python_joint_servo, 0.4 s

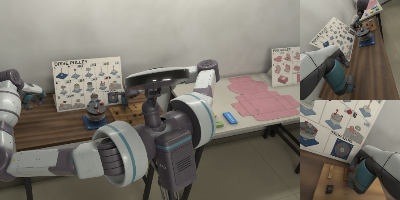R joints 117 60 -111 118 39 -78 106, 694 -317 15, 2 -2 -100, 83 -56 3, 0, tips 24 43 133, 27 71 136, 9 54 90. L joints 86 42 -43 87 90 -84 -43, 784 217 151, -1 0 -100, -22 98 0, 17, tips 24 -32 134, 26 -84 135, 9 -55 93. Torso joints 426. Camera -622 759 1326, 58 -57 -59, -62 -77 13
right.servo_j([2.041, 1.039, -1.946, 2.056, 0.677, -1.359, 1.846])
right.gripper.move(0.000)
right.move_thumb(0.024, 0.043, 0.133)
right.move_index(0.027, 0.071, 0.136)
right.move_middle(0.009, 0.054, 0.090)
left.servo_j([1.498, 0.739, -0.746, 1.520, 1.577, -1.473, -0.758])
left.gripper.move(0.017)
left.move_thumb(0.024, -0.032, 0.134)
left.move_index(0.026, -0.084, 0.135)
left.move_middle(0.009, -0.055, 0.093)
torso.move(0.426)

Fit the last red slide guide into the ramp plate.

right.servo_j([2.073, 1.043, -1.948, 2.069, 0.702, -1.372, 1.836])
right.move_thumb(0.025, 0.049, 0.130)
right.move_index(0.028, 0.066, 0.133)
right.move_middle(0.009, 0.054, 0.085)
left.move_thumb(0.024, -0.031, 0.133)
left.move_index(0.025, -0.084, 0.135)
